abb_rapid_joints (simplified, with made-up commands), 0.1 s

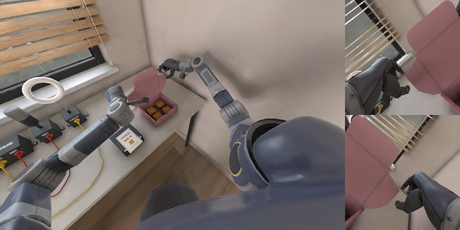R joints 39 61 -49 53 95 -49 -58, 719 -233 165, 42 34 -84, 65 53 54, 23, tips 15 20 124, 15 73 125, 6 44 74, -10 40 66, -21 39 60. L joints 21 57 -80 96 -9 -79 73, 609 42 165, 54 5 -84, -84 -8 -54, 23, tips 15 -20 124, 15 -73 125, 6 -43 74, -10 -40 66, -21 -39 60. Torso joints 604. Base. Camera 102 -30 606, 55 -23 -80, -39 -92 0
T_ROB_R: MoveAbsJ [38.8,60.8,-49.1,52.8,95.3,-49.1,-57.6], v10, fine, tool0;
T_ROB_R: g_MoveTo 23.2;
T_ROB_R: Set_thumb [14.7,20.3,124.2];
T_ROB_R: Set_index [15.1,73.1,125.3];
T_ROB_R: Set_middle [6.0,43.8,74.3];
T_ROB_R: Set_ring [-10.1,40.3,66.3];
T_ROB_R: Set_little [-21.4,38.9,59.7];
T_ROB_L: MoveAbsJ [20.7,57.0,-79.9,95.8,-9.3,-79.2,73.4], v10, fine, tool0;
T_ROB_L: g_MoveTo 23.0;
T_ROB_L: Set_thumb [15.2,-20.3,124.4];
T_ROB_L: Set_index [15.2,-73.3,125.3];
T_ROB_L: Set_middle [6.4,-43.3,74.0];
T_ROB_L: Set_ring [-10.0,-40.1,66.2];
T_ROB_L: Set_little [-21.0,-39.1,59.5];
Set_torso [603.5];
Set_base [0.0,0.0,0.0];

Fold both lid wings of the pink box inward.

T_ROB_R: MoveAbsJ [38.8,60.4,-49.7,54.4,94.3,-48.4,-56.0], v80, fine, tool0;
T_ROB_R: g_MoveTo 23.3;
T_ROB_R: Set_thumb [15.0,20.5,124.3];
T_ROB_R: Set_index [14.9,73.3,125.3];
T_ROB_R: Set_middle [5.9,43.8,74.4];
T_ROB_R: Set_ring [-10.2,40.0,66.3];
T_ROB_R: Set_little [-21.1,38.9,59.7];
T_ROB_L: MoveAbsJ [19.3,57.3,-79.3,94.7,-9.3,-79.3,73.6], v60, fine, tool0;
T_ROB_L: g_MoveTo 22.8;
T_ROB_L: Set_thumb [15.3,-20.4,124.4];
T_ROB_L: Set_ring [-10.0,-40.1,65.6];
T_ROB_L: Set_little [-21.4,-39.0,59.0];
Set_base [0.1,0.0,0.0];
